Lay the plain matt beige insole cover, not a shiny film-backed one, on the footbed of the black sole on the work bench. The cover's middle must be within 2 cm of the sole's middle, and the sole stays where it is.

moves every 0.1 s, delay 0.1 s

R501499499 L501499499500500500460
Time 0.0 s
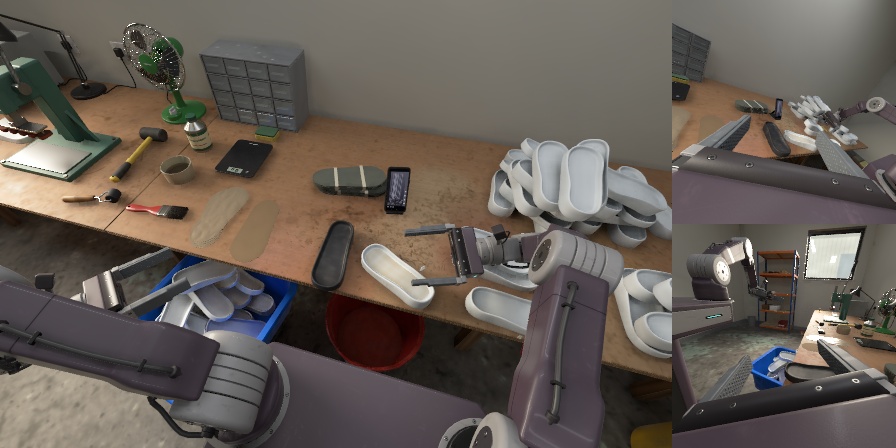C550 R545650348401512499495472596110e590597309 L422633332577510563563477426110e405573284

L502501506500500501460
L504505516499499502460
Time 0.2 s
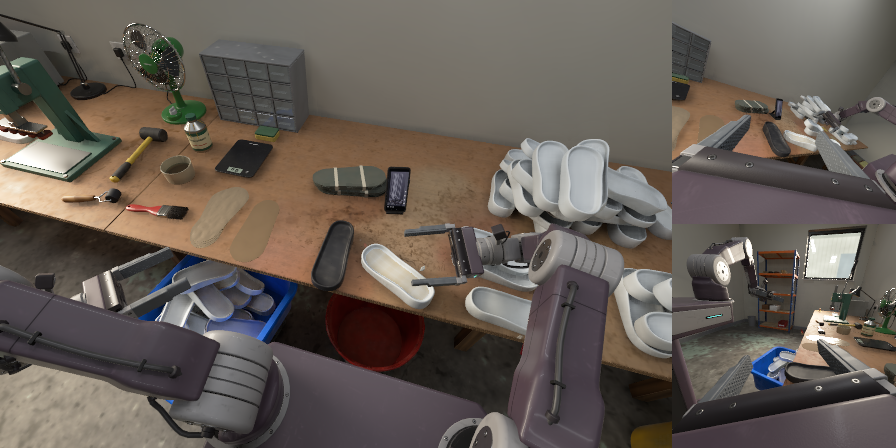C550 R545649348401512499495472596110e590597309 L422633333577510563563477426105e405573284

L506510528497498504460
R500500500 L508514539496497506475
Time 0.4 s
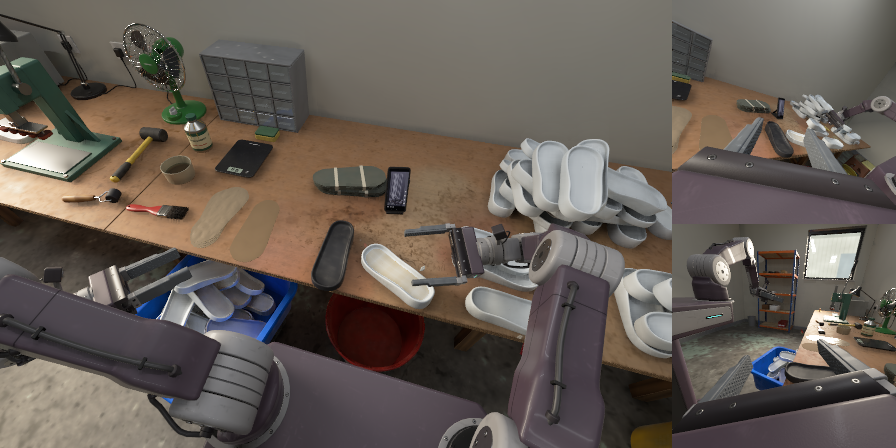C550 R545649348401512499495472596110e590597310 L423635337576512563564478427055e405573286

L509517546495496508500
L509519548494495509500
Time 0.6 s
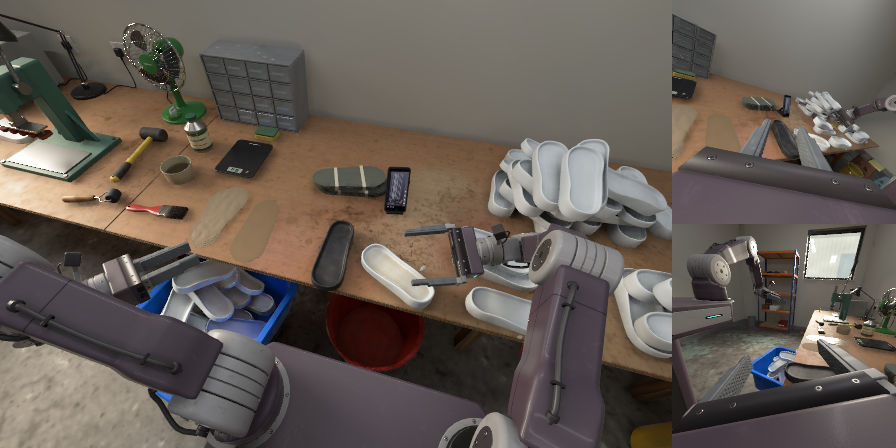C550 R545650348401512499495472596110e590597309 L424638346575518564567478429045e407573291

L508520547493494511500
L508521546493494512500
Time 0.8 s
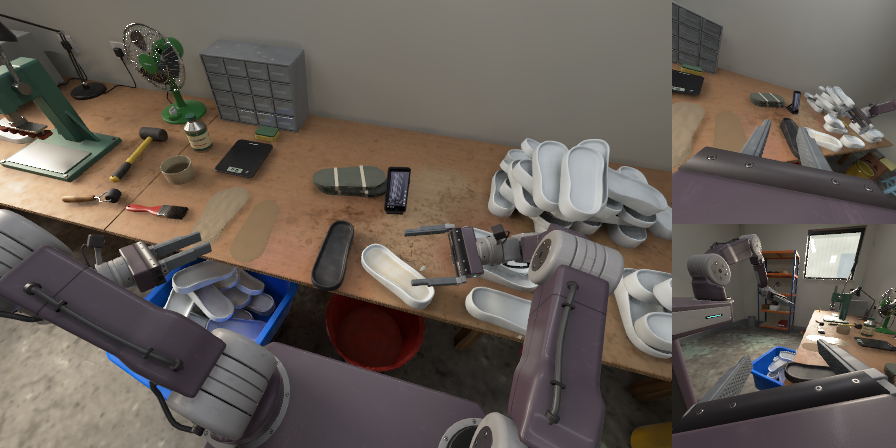C550 R545650348401512499495472596110e590597309 L426643357571526565570480432045e409572297

L507523546493493512500
L507524545493493512500
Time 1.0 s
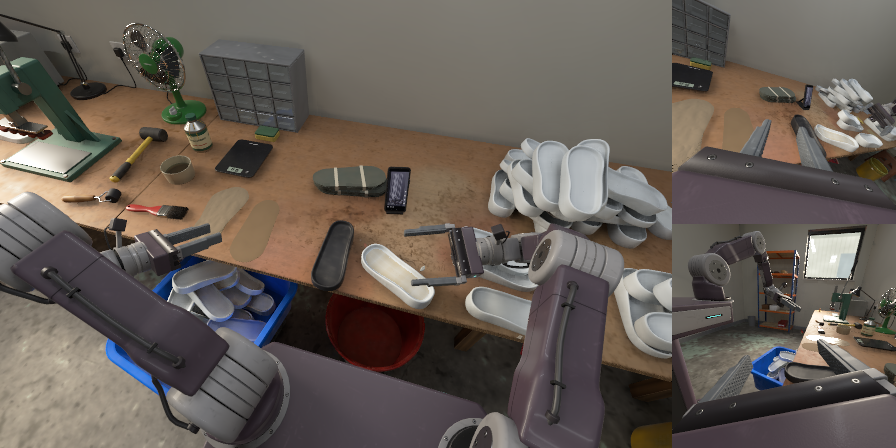C550 R545650348401512499495472596110e590597309 L427646364567533566573482434045e413571302

L507525544492493513500
L507527543492493513500
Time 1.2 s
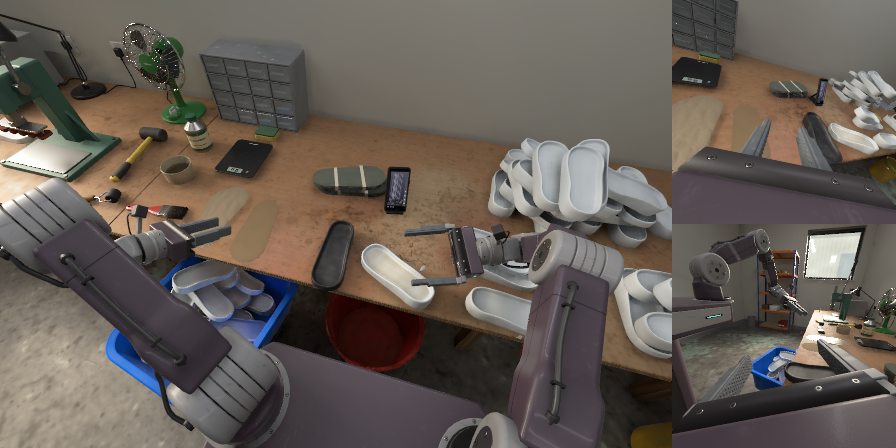C550 R545650348401512499495472596110e590597309 L429653377560544567578485440045e417570308

L506529541493493512500
L506530540493493512500
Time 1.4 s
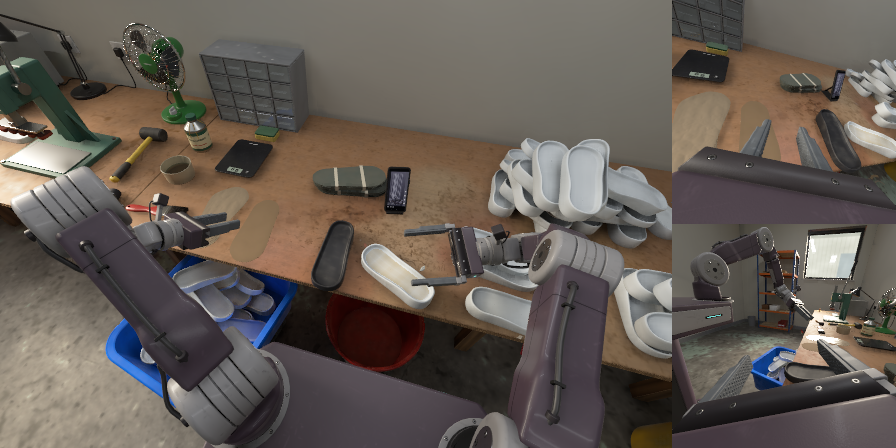C550 R545650348401512499495472596110e590597309 L431659386553553566582489444045e421571314

L506533538493494511500
L506535536494495510500
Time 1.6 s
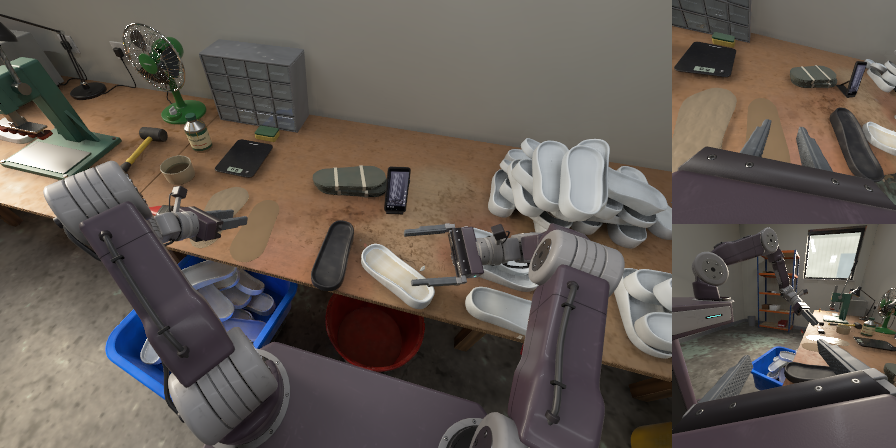C550 R545650348401512499495472596110e590596309 L432664392547559566584492447045e425573319

L506538532495495509500
L506541529496495508500
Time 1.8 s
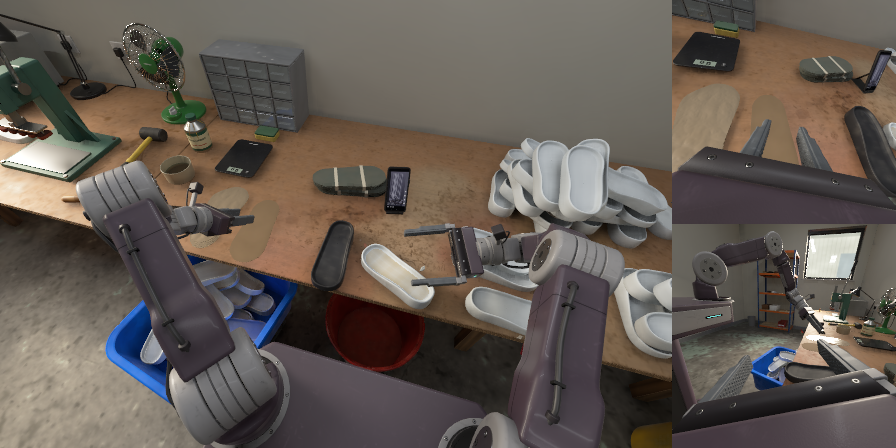C550 R545650348401512499495472596110e590596309 L434674402540566564587496450045e428577325

L505539522498497506500
L504533515
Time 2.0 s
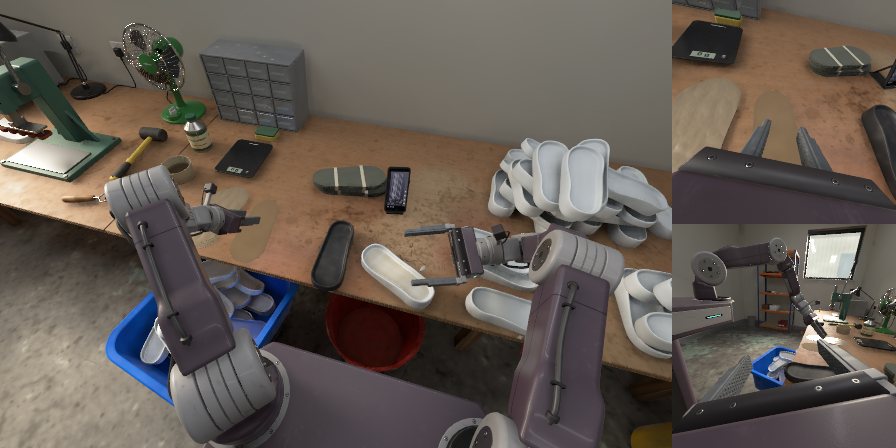C550 R545650348401512499495472596110e590596309 L435681407536569563588498452045e431583330

L502524509
L501517505
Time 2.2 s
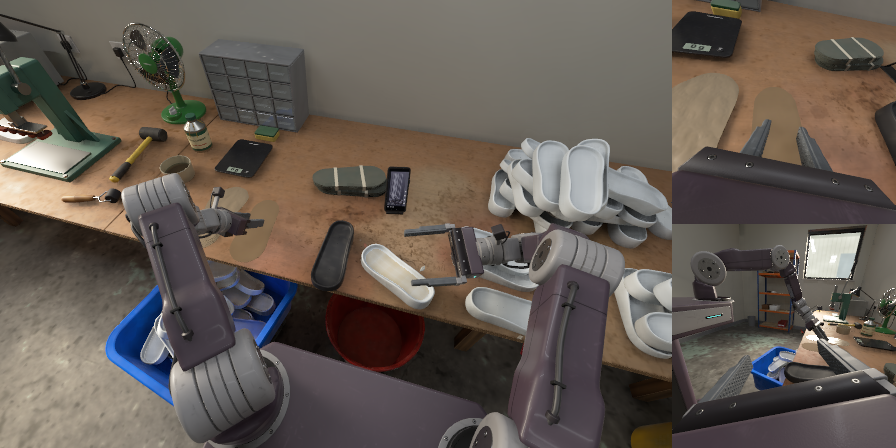C550 R545650348401512499495472596110e590596309 L436689410534571562588500453045e432590333

L501509502
hold
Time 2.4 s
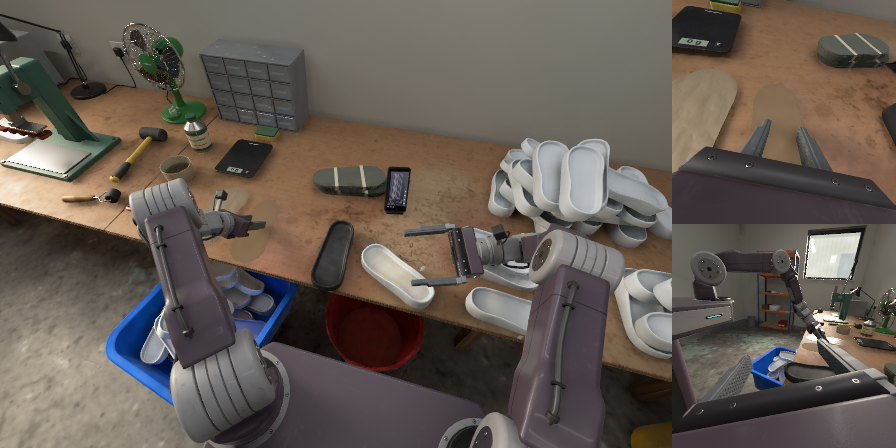C550 R545650348401512499495472596110e590596309 L436693412533571563588500453045e432594335

L500499499
hold
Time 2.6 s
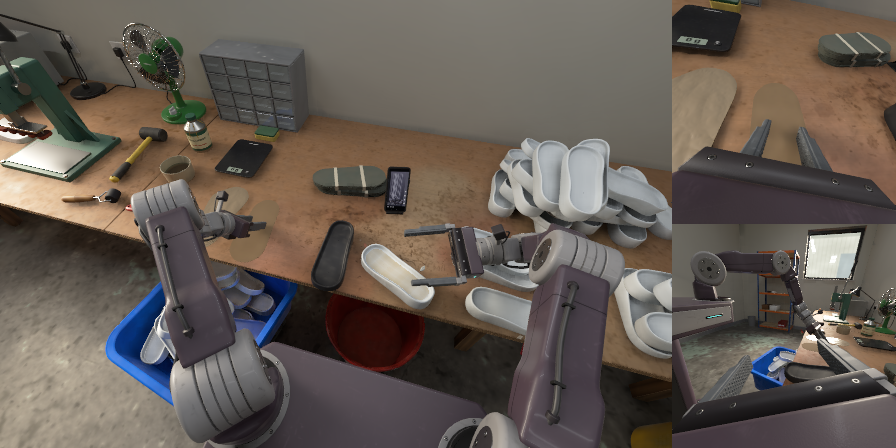C550 R545650348401512499495472596110e590596309 L436694412533570563588500453045e432595335

hold
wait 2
L500498499
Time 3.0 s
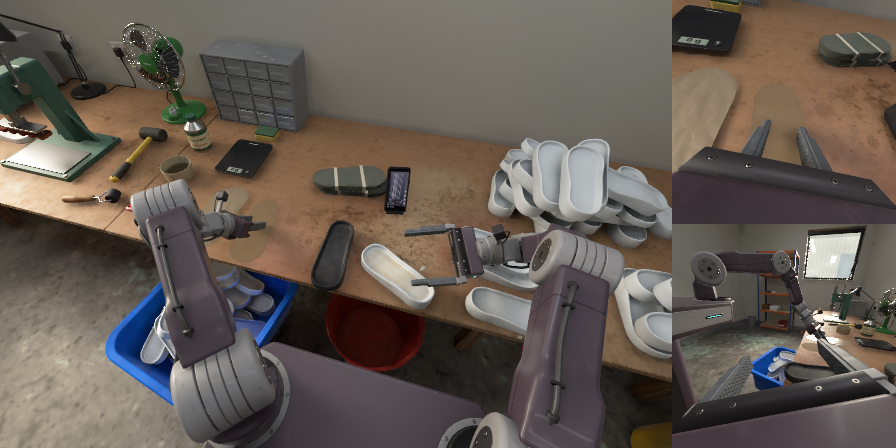C550 R545650348401512499495472596110e590596309 L436694412533570563588500453045e432594335

hold
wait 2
L501503499
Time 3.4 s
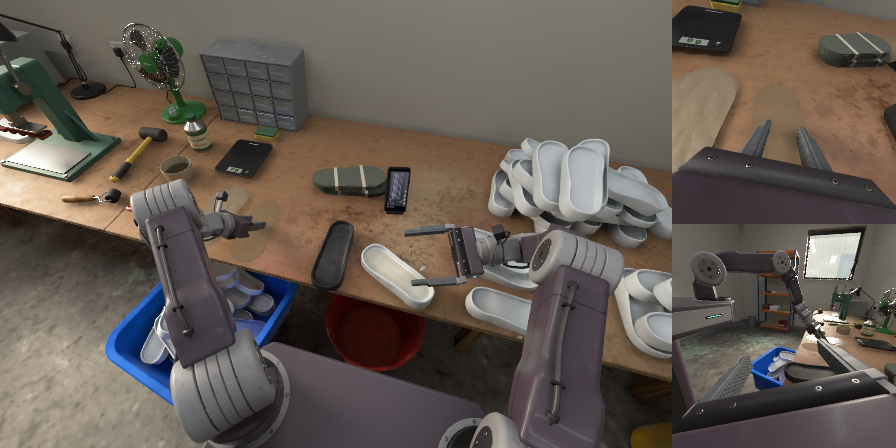C550 R545650348401512499495472596110e590596309 L436694412533570563588500453045e432594335

L501508498
L501511498
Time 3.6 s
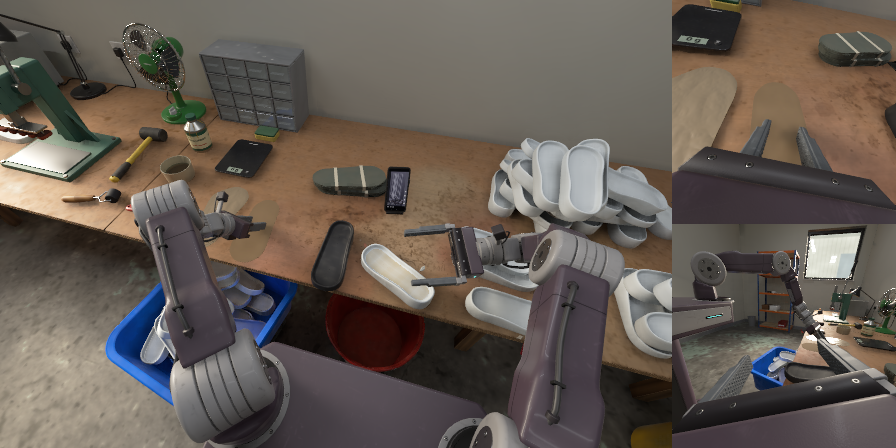C550 R545650348401512499495472596110e590596309 L436695412533570563588500453045e432595335

L500510499
L500505499
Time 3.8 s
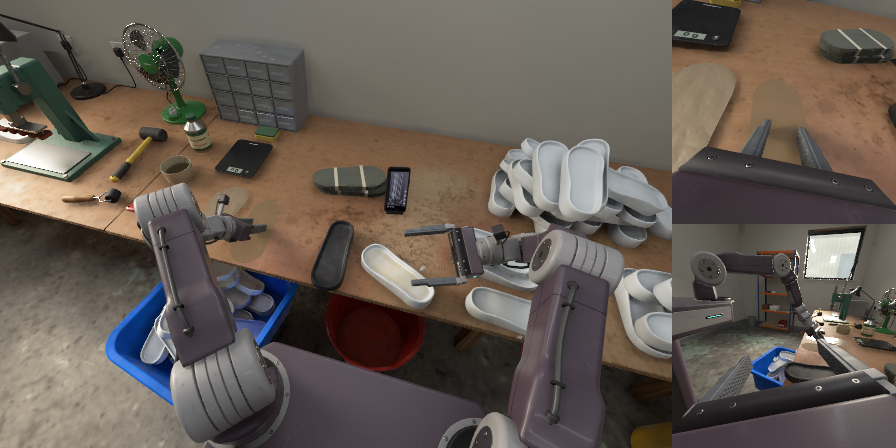C550 R545650348401512499495472596110e590596309 L436697411533570563588500453045e432597336

hold
hold
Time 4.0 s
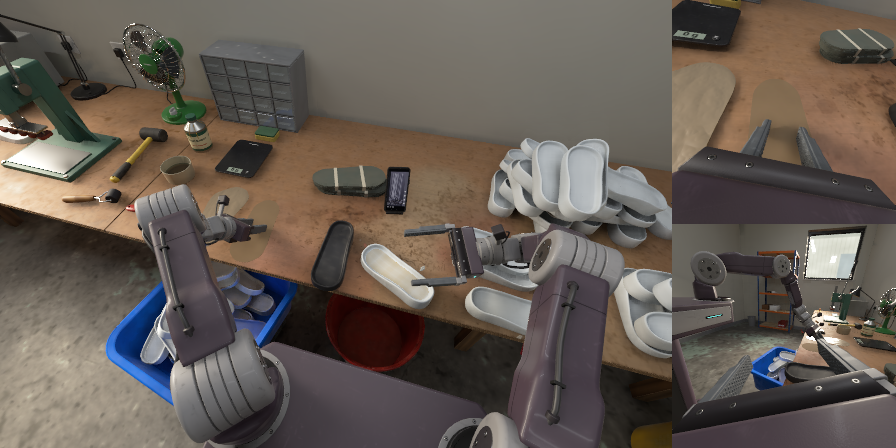C550 R545650348401512499495472596110e590596310 L436697412533570563588500453045e431598336

L500504499499500500495
hold
hold
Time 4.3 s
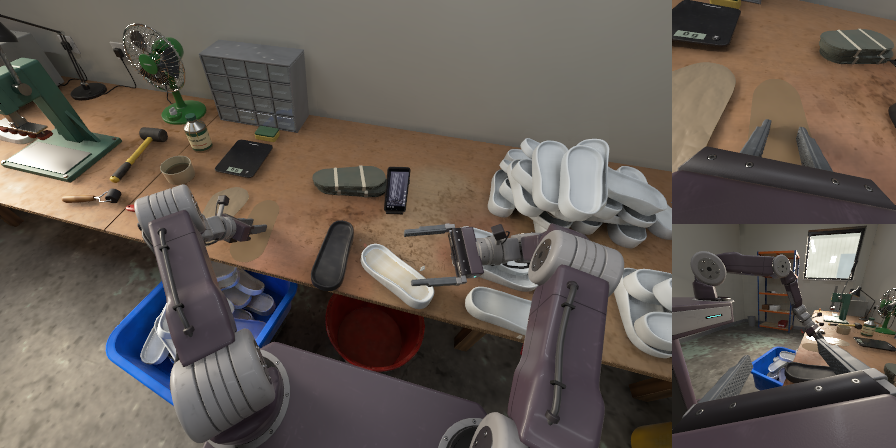C550 R545650348401512499495472596110e590597310 L436697412534570563588500453045e431598336

L501504498499500501495
hold
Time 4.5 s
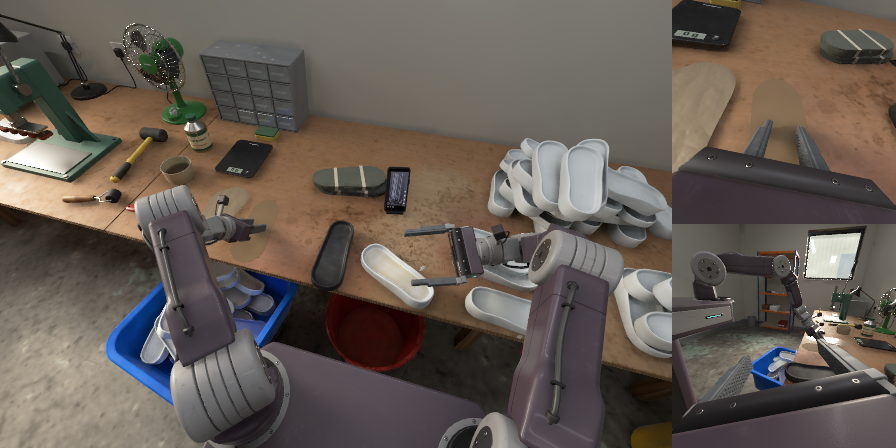C550 R545650348401512499495472596110e590597310 L436697412534570563588500453041e431598336

L500504499499500501495
hold
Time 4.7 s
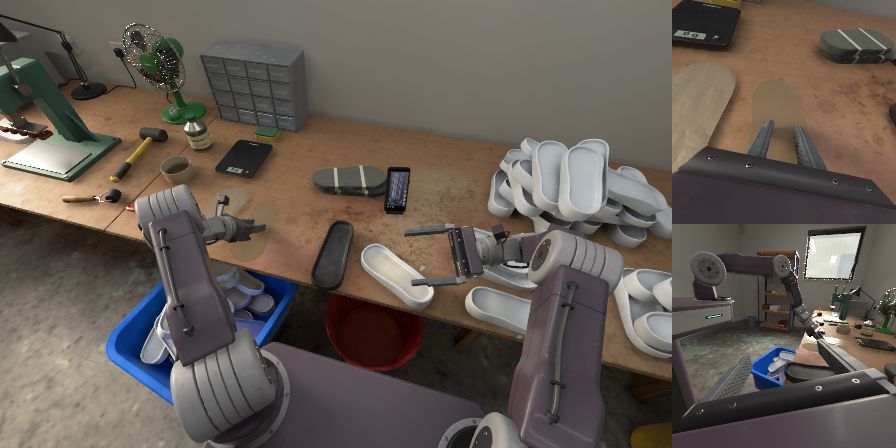C550 R545650348401512499495472596110e590597310 L436697412533570563588500453036e431598336

L500504499499500500495
hold
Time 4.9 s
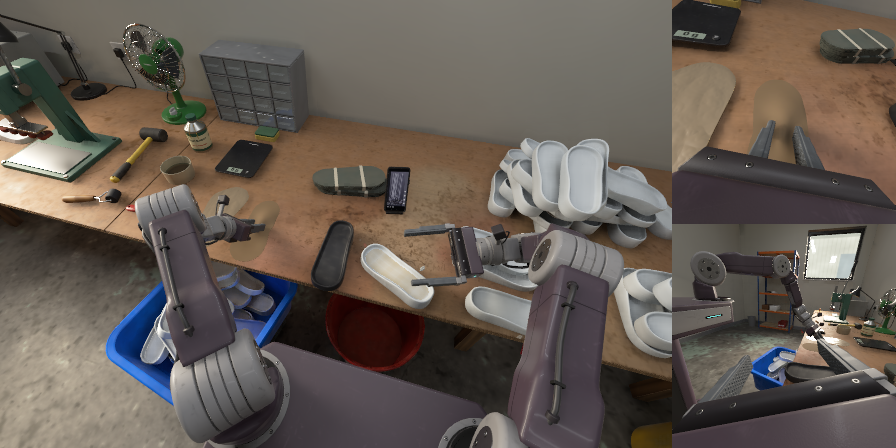C550 R545650348401512499495472596110e590597310 L436697412533570563588500453032e431598336

L500504498500500501495
hold
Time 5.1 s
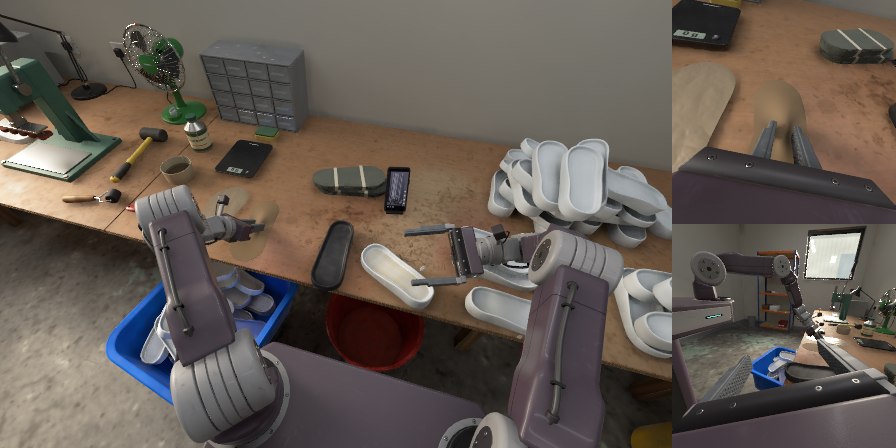C550 R545650348401512499495472596110e590597310 L436697412534570563588500453027e431598336

L500504499499500500495
hold
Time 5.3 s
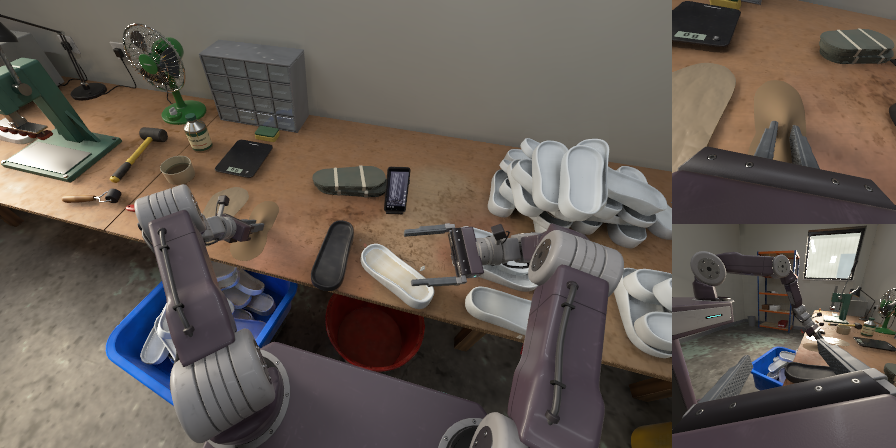C550 R545650348401512499495472596110e590597310 L436697412533570564588501453023e431598336

L500504499499500501495
hold
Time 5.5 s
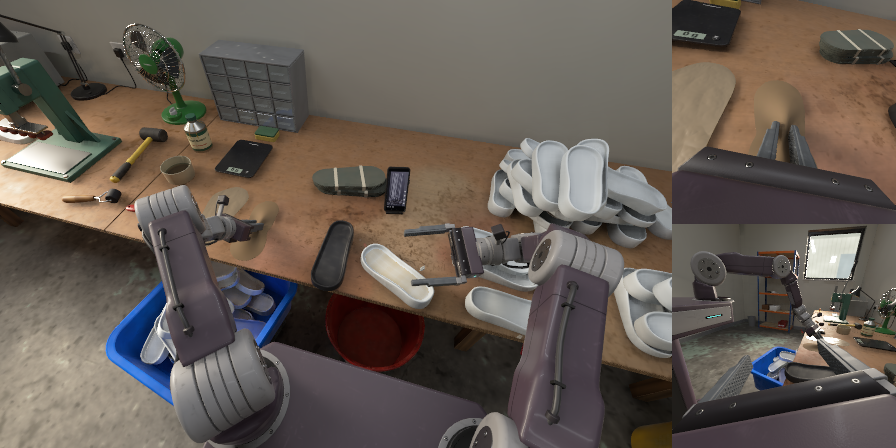C550 R545650348401512499495472596110e590597310 L436697412534570563588500453018e431598336

L501504498499500500495
hold
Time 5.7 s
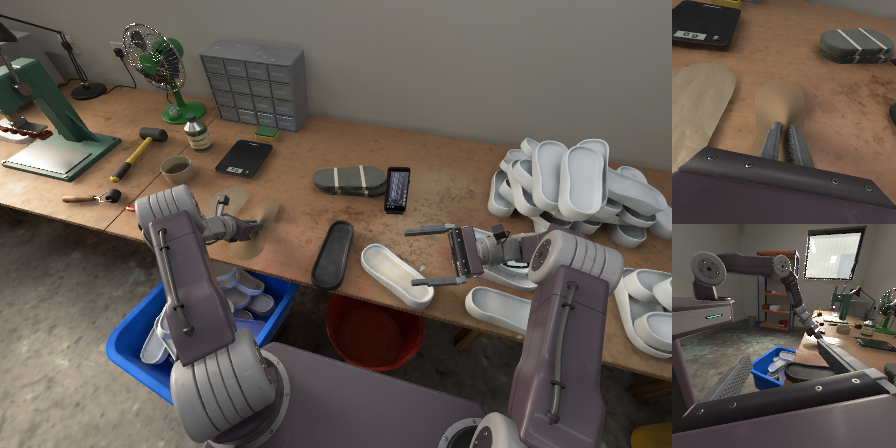C550 R545650348401512499495472596110e590597310 L436697412533570563588500453014e431598336

L500504498499500500497
hold
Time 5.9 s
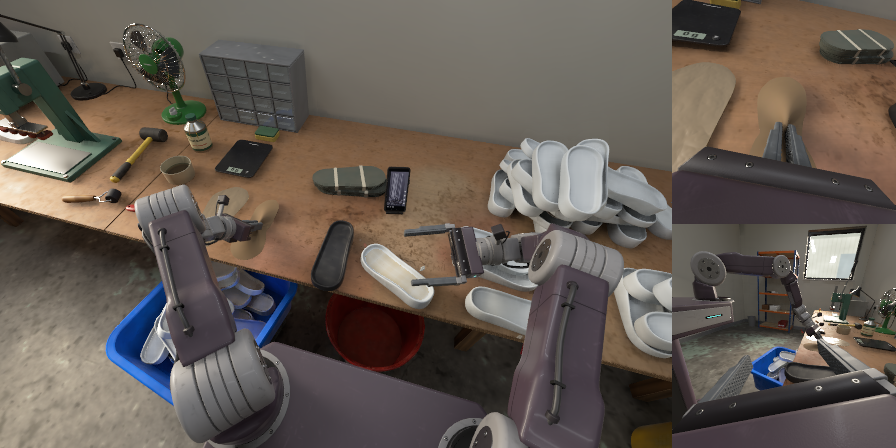C550 R545650348401512499495472596110e590597310 L436697412534570563588500453009e431598336

L500504498499500501497
hold
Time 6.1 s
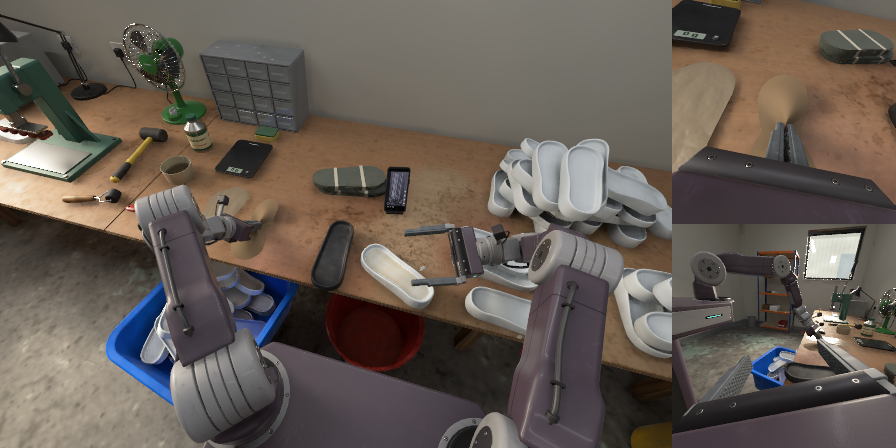C550 R545650348401512499495472596110e590597310 L436697412534570563588500453005e431598336

hold
L500503499
